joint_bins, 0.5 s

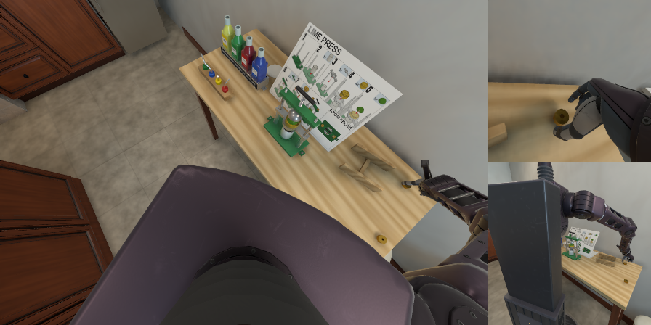R joints 64 52 -121 48 -131 25 -61, 513 -523 38, 20 9 -98, 40 -92 0, 33, tips 13 7 104, 13 70 105, 5 37 63, -9 34 56, -18 33 50. Torso joints 810. Base. Camera 97 20 682, 28 15 -95, 45 -89 0

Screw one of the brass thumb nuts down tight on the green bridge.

114 114 128 100 144 115 119 63 128 136 127 128 119 127 128 128 127 128 128 127 128 128 127 128 128 128 128
